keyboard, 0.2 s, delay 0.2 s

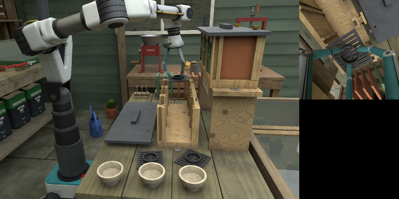R 140 282 1067, 12 99 -2, -38 6 92, 51, tips 0 -31 199, 28 16 199, -28 17 199. Base. Camera 500, -1 36 93, 100 2 0

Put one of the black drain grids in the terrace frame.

> f18 s1 e1 x15
